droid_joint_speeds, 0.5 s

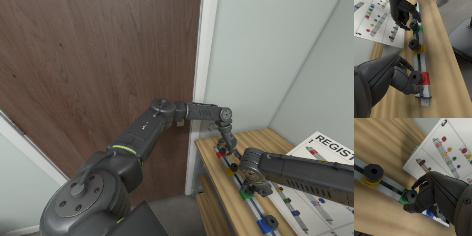R joints 106 2 -122 97 83 -76 134, 475 24 53, -15 12 -98, 75 -63 -19, 28, tips 11 11 104, 13 66 105, 5 37 56, -8 35 49, -18 34 44. L joints 89 37 -104 68 120 -66 -71, 580 189 53, 1 18 -98, 6 98 18, 28, tips 14 -12 105, 12 -68 105, 5 -37 56, -8 -34 49, -18 -34 44. Torso joints 680. Base. Camera 117 64 548, 57 59 -57, 71 -70 0

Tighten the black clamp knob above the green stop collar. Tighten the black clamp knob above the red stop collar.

[0.04, 0.21, -0.04, 0.27, -0.37, 0.39, -0.77, 0.62, 0.002, 0.003, 0.000, 0.000, -0.003, 0.000, 0.000, -0.001, 0.009, 0.001, -0.001, 0.010, -0.002, 0.000, 0.003, 0.14, 0.16, -0.21, 0.38, -0.27, 0.51, 1.16, 0.63, 0.000, 0.000, 0.000, 0.000, 0.007, 0.000, 0.000, 0.001, 0.007, 0.000, 0.001, 0.010, 0.002, 0.001, 0.004, 0.002, 0.000, 0.000, 0.000]
